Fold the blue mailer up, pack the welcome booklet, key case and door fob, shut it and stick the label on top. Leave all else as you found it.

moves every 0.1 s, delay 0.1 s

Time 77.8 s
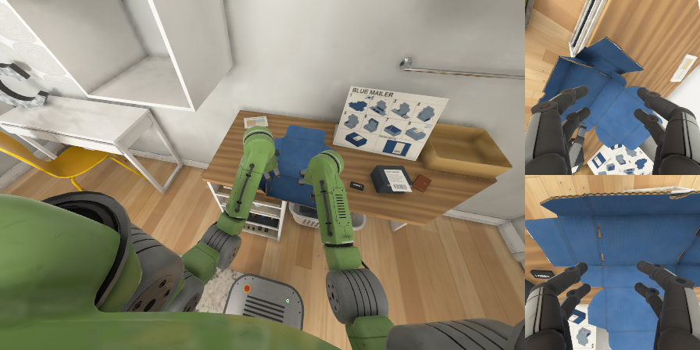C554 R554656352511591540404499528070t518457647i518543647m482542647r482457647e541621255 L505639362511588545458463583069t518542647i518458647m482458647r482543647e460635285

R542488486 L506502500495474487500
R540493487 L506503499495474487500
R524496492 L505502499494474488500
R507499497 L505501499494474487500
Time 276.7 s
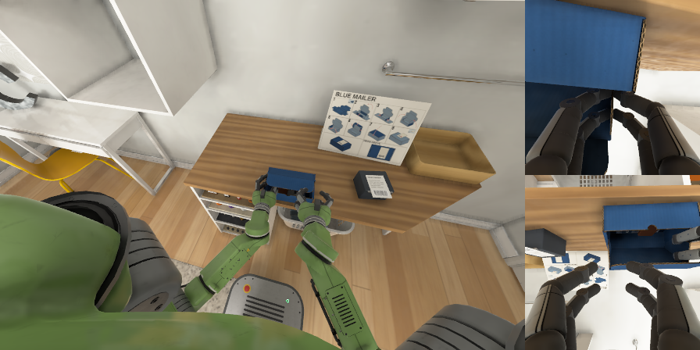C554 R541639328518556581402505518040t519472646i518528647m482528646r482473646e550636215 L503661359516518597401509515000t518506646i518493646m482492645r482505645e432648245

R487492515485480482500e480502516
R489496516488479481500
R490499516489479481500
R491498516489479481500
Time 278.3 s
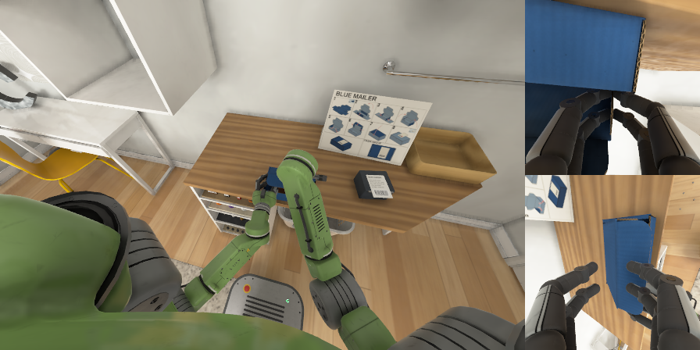C554 R528637347514582556481557420040t519472646i518528647m482528646r482472646e533629254 L503660359516518597401509515000t518506646i518493646m482492645r482505645e432648245

R498514499 Lt500490495i500515493m500513494r500488494
Lt499500500i500501500m500500501r500499500
Lt500501500i500499500m500499500r500501500
Lt500501500i500498500m500499500r500501500
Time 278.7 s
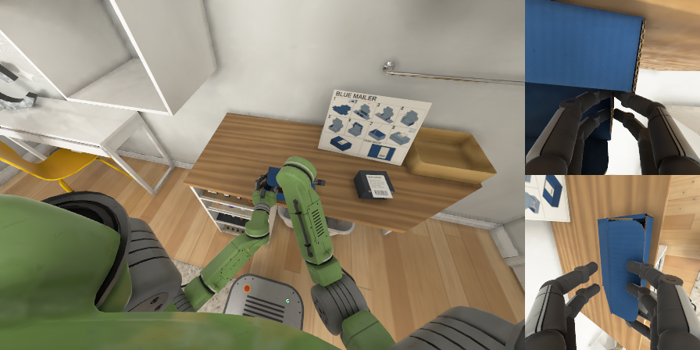C554 R528640346513582556481557420040t519472646i518528647m482528646r482472646e534631253 L503660359516518597401509515000t518508646i518492646m482491646r482507646e432648245

Lt500501499i500498499m500499499r500502499
Lt500502499i500497499m500497499r500503499
Lt501505500i500495500m500494500r500507500
Lt501506500i500495501m500495501r500506501
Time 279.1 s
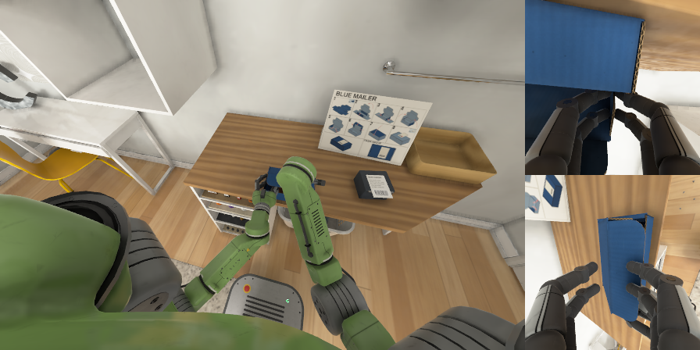C554 R528640346513582556481557420040t519472646i518528647m482528646r482472646e534631253 L503661359516518597401509514007t518512646i518489645m482488645r482510645e432648245

Lt501505500m500498501
hold
L496501495t500500501
R498502501 L494501484
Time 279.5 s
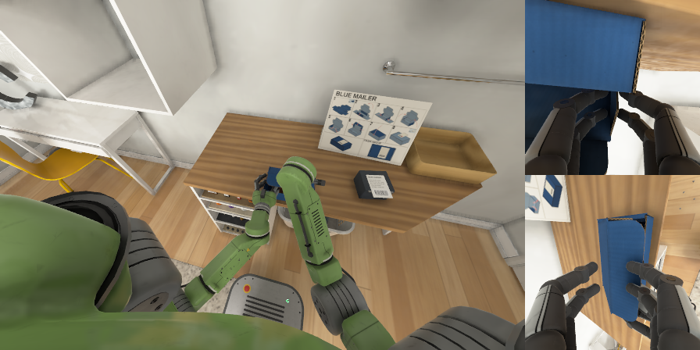C554 R528640346513582556481557420040t519472646i518528647m482528646r482472646e534631253 L503660358516518597401509515015t519517646i518486646m482485646r482514646e432648244

L490500475
L486498472t500499500
L482498471
L480497471i500499501m500499501r500501501
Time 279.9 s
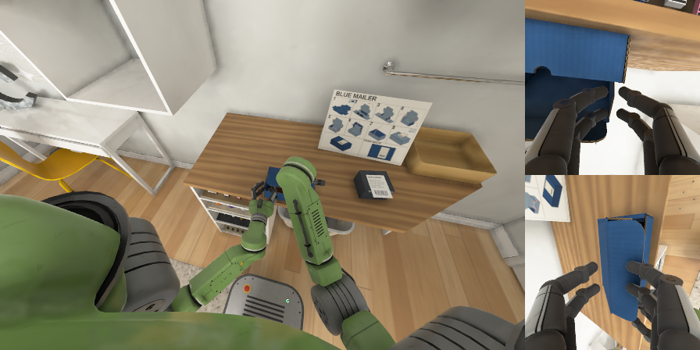C554 R528640346513582556481557420040t519472646i518528647m482528646r482472646e534631253 L499659345516519597401509515014t519515647i518486646m482485646r482514646e421644239

L477496486493500502500t500506500i500493501m500493501r500507501
L474495508481502507500t500512500i500488500m500488500r500512500
L473494520473504509500t500516500i500484500m500484500r500517500
L474492522472505509500t500512500i500487500m500487500
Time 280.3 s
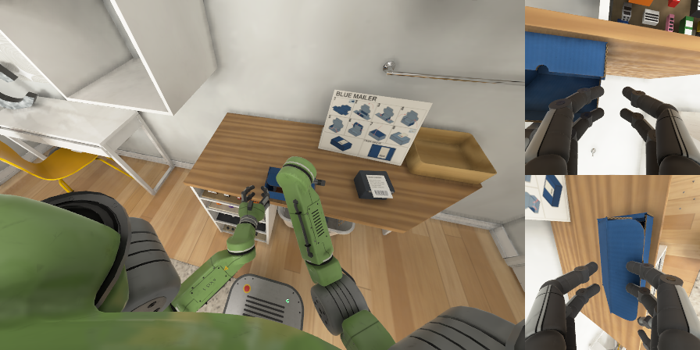C554 R528640346513582556481557420040t519472646i518528647m482528646r482472646e534631253 L489656344515541590401505514035t519527647i518475647m482475647r482525647e422640231

L478493522471506509500i500492500e548511540
L479494523470506509500
L487492529469506509500
L498492539469504508500
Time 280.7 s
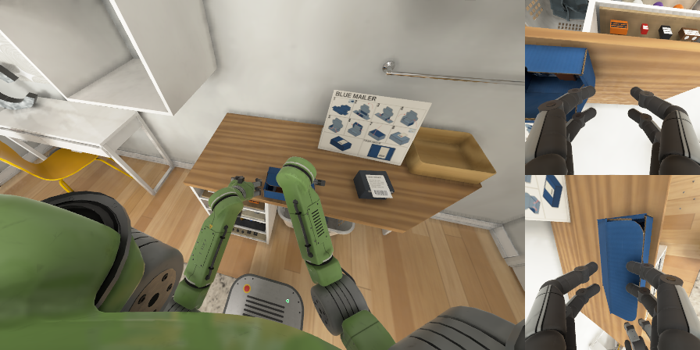C554 R528640346513582556481557420040t519472646i518528647m482528646r482472646e534631253 L482653353514576564402500521049t519533647i518467647m482467647r482533647e442642250

L507491545471502507500
L512491545473501507500
L513493543475500506500
L517497541477500504500
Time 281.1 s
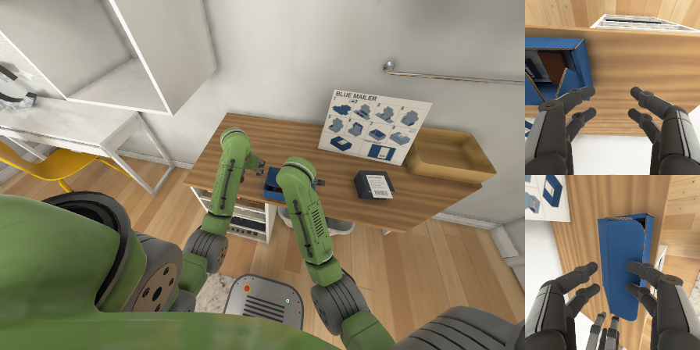C554 R528641346513582556481557420040t519472646i518528647m482528646r482472646e534631252 L487649371507596529403500523050t519533647i518467647m482467647r482533647e454627289

L521501538479501502500
L529508530485501497500
L536516523490501492500
L539521519493501489500
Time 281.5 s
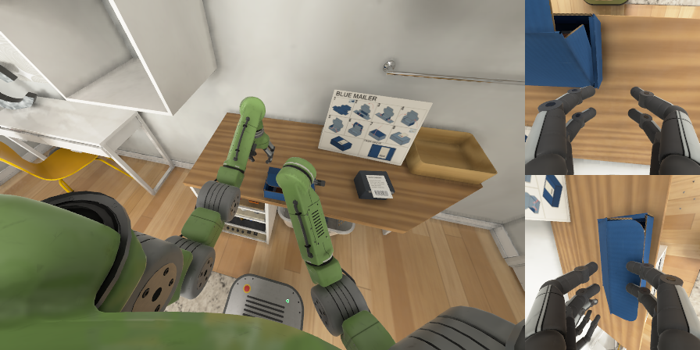C554 R527641345513582556481557420040t519472646i518528647m482528646r482472646e534631252 L500651384511599504403510523050t519533647i518467647m482467647r482533647e462611312

L540521518494501488500
L541522518494500488500
L541524516494500488500
L537528504496500491500
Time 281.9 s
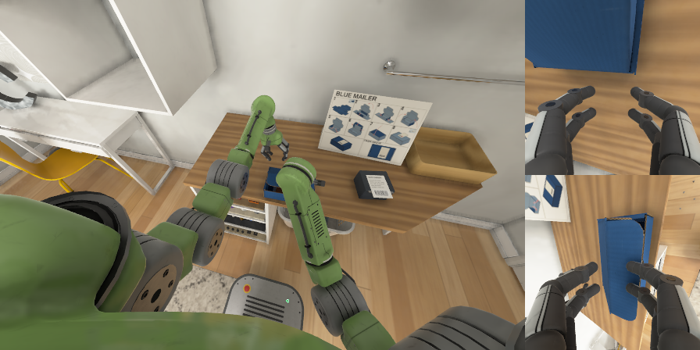C554 R527640345513582556481557420040t519472646i518528647m482528646r482472646e534631252 L519659392528596493407529522050t519533647i518467647m482467647r482533647e468603325

L532532491499500494500
Ri500501500 L524530484e526512488
L515525482e523513486
L508519484e520508487
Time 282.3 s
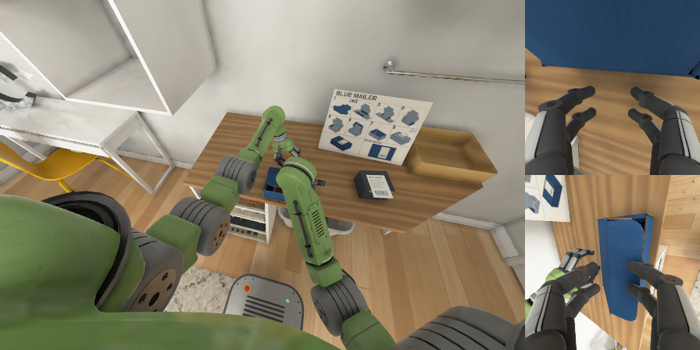C554 R527640345513582556481557420040t519472646i518528647m482528646r482472646e533631252 L530669387532594492408533522050t519533647i518467647m482467647r482533647e472607323

L504512488e519502491
L501507493e518498495
Le517494498
hold
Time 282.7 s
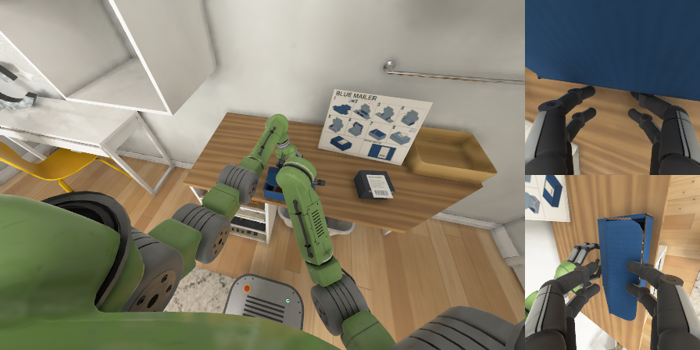C554 R527640345513582556481557420040t519472646i518528646m482528646r482472646e534631252 L532672385533594492408533522050t519533647i518467647m482467647r482533647e473610321

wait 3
L498500498
R498503502 L498500497
hold
hold
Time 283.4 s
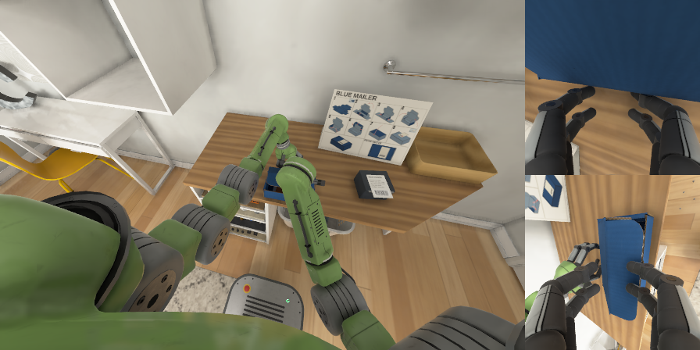C554 R527640346513582556481557420040t519472646i518528646m482528646r482472646e534631252 L532672384533594493408534522050t519533647i518467647m482467647r482533647e472611320

hold
R501504503e513499485 L498500498e517484501
R502507505e513500487 L498500497e517485499
R502511506498499501500 L498499496499499499500e516490497
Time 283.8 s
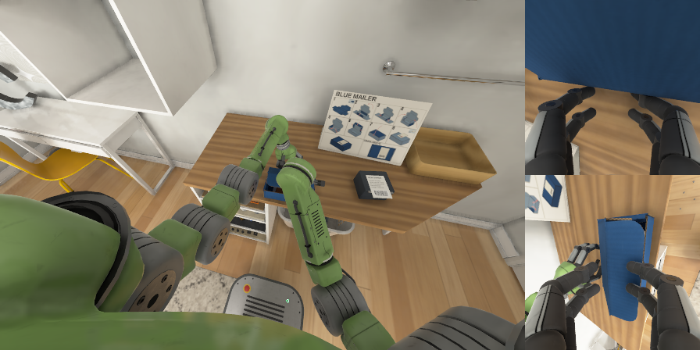C554 R528643346513582556481557420040t519472646i518528646m482528646r482472646e534632251 L532674384533594492408534522050t519533647i518467647m482467647r482533647e472611320

R501516507496499501500 L498501495e516495497
R500518509491500502500 Le517494499
R500519510487500503500i500501501
R501518510488500503500m500500501 L498500499500500500500
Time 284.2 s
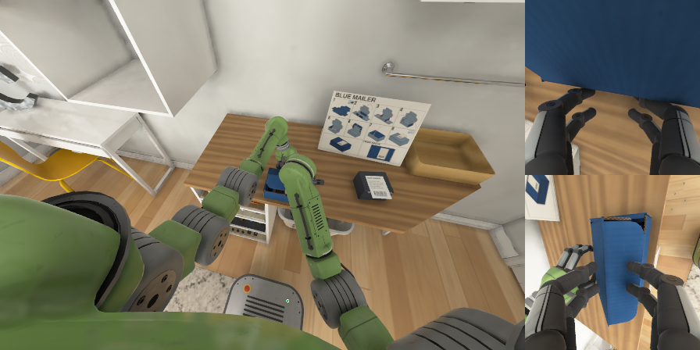C554 R529650349510589545480546413040t519472646i518528646m482528646r482472646e533630257 L532674384533594492408534521050t519533647i518467647m482467647r482533647e472612320

R501518509491500502500
R499516504499500500500
R498515498507501498500i500498500
R498513496510501498500m500498500 Lt500499499
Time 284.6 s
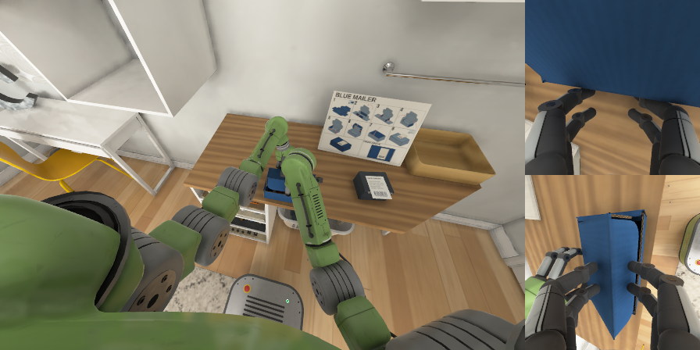C554 R529656350510590542480543412042t519472646i518530647m482530647r482472646e534631257 L532674383533594492408534521050t518533647i518467647m482467647r482533647e472612319

R497512496510500498500m500497500
R497511497510500497500i500498500
R498511498510500497500
R498510499507499498500
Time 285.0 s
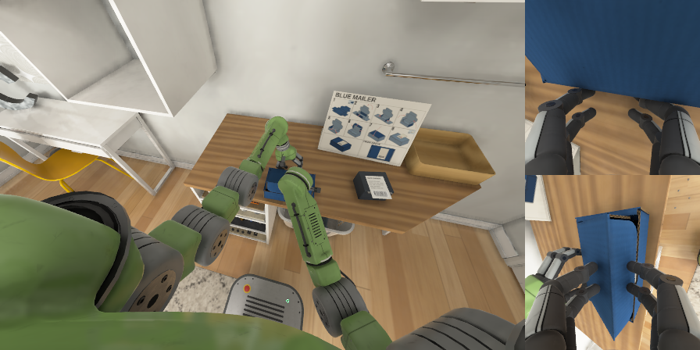C554 R529660348513583554481556419040t519472646i518528647m482529647r482472646e536636248 L532674383533594492408534521050t518533646i518467647m482467647r482533647e472612320

R498508500504500499500
R498507501499500500500i500499499m500498499
R499506502495500501500 Li500499500
R499504502496500501500
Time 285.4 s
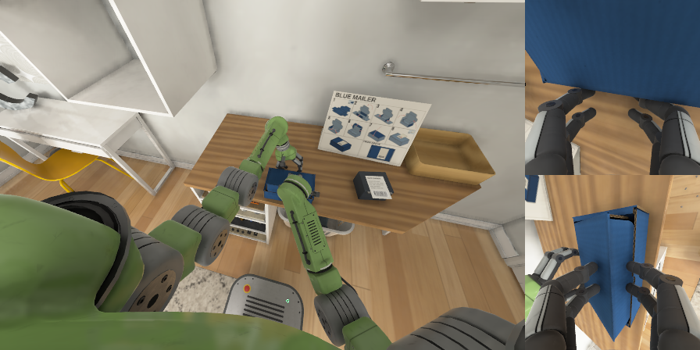C554 R529662348512584553481555419040t519472646i518528646m482528646r482472646e536637248 L532674384533594492408534521050t518533646i518467647m482467647r482533647e472612320

Rm500498500
Lt500499501
hold
R498503501499500500500
R498503501496500500500i500499501m500498501 L498501498
R499504500492499501500t500501501r500500501
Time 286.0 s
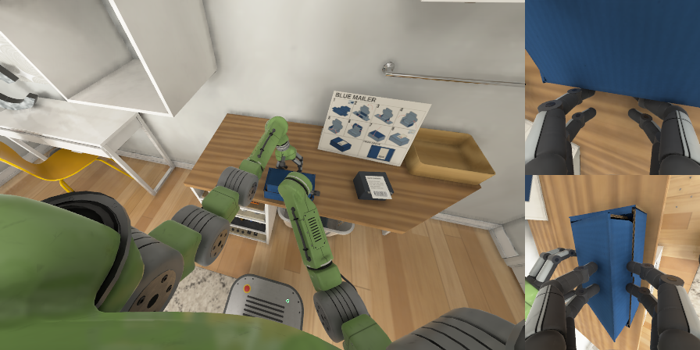C554 R529663348512585551481553417040t519471646i518528646m482528646r482472646e536636249 L532674383533594492408534521050t518533647i518467647m482467647r482533647e472612320

R498504499490499502500
R498505498490500502500
R498505498488500502500i500501500m500501500r500501500
R498505498486500503500r500502500 Lt501500499i500499499
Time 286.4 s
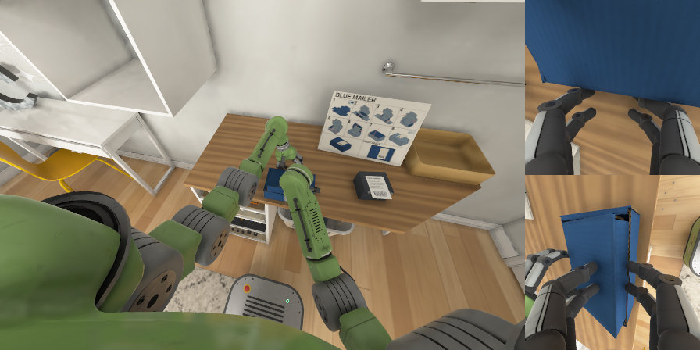C554 R528664347509591540480541411040t519471647i518527647m482526647r482470647e534632255 L532674383533594492408534521049t518532647i518467647m482467647r482533647e472612319

R498505498486500503500t500501499
R498505498486500503500m500501499r500503499 Li500500499
R498508498488500503500r500504499 Lt500501500i500500501
R498512497490500502500r500505499
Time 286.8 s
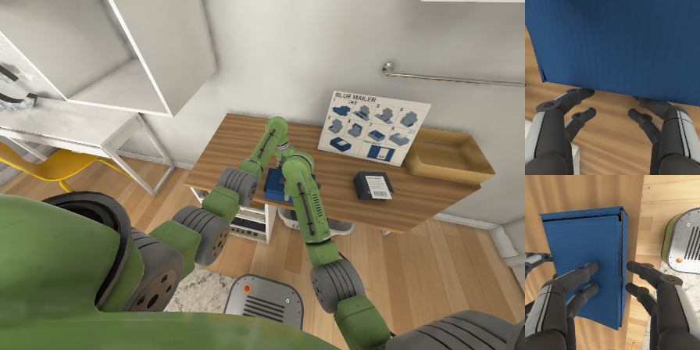C554 R528665345504598521479521405040t519472647i518528647m482527647r482469647e534627263 L532674383533594492408534521050t519532646i518466646m482467647r482533647e472612319

R499512498r500505499
R499508500498500500500 Li500501500
hold
Rr500505500
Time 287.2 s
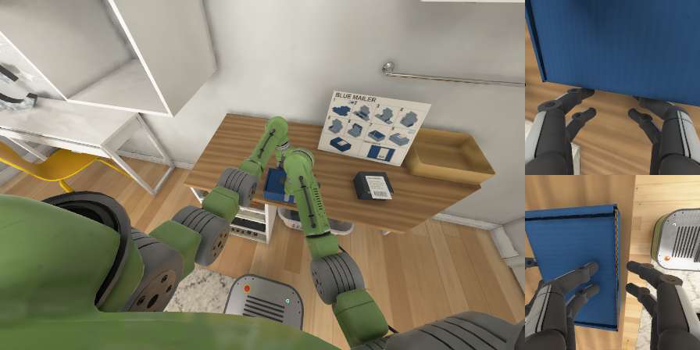C554 R528668345503599515478515404040t519472646i518528647m482528646r482471646e534627264 L532674383533594492408534521050t519533646i518466647m482467647r482533647e472612319

R498507500
hold
Rt500499500 L497498500t499498500i500503500m500503500r500497500
R499504500 L491486506500500499500t500492500i500509500m500509500r500491500
R499500501t500502501i500496500m500498501r500504501 L485473511499500497500t500488500i500512500m500512500r500488500
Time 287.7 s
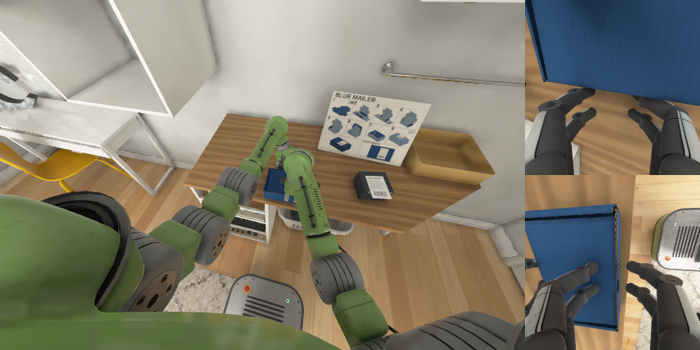C554 R528668345503599515478515404040t519472646i518528647m482528646r482471646e534627265 L531671384534594492409535521044t518530646i518470647m482470647r482530647e471611320

R500488498t500504500i500494499m500496500r500505500 L481467505498500493500t500488500i500512500m500513500r500487500
R503475497499501500500t500505500m500495500r500505500 L478466494497500489500t500492500i500508500m500508500r500492500
R517474506503512503500t500505500i500496500m500495500r500505500 L477466488497499486500t500492498i500513496m500514496r500486496
R531481517507523506500t500508498i500488497m500488497r500512497 L479467486496499486500t500499500i500502500m500503500r500497500
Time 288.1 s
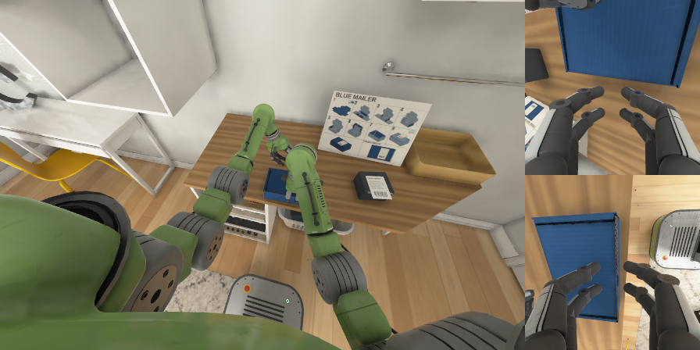C554 R532660344502599516471516406030t519477647i518523646m482523647r482477646e535623264 L523656384547588491415548519018t519517646i518483646m482484646r482516646e463611318

R538485523509528507500t500502500i500499500m500498500r500501500 L488474478496500490500t500498500i500504499m500504499r500496499
R540486525510529507500r500499500 L498481473497501494500t500490497i500513495m500513495r500487495
R540487523510529508500i500504501 L501491481t500500501i500499500m500499500r500501500
R538487520510529508500i500502501r500499501 L500498492t500494498i500509497m500509497r500491497
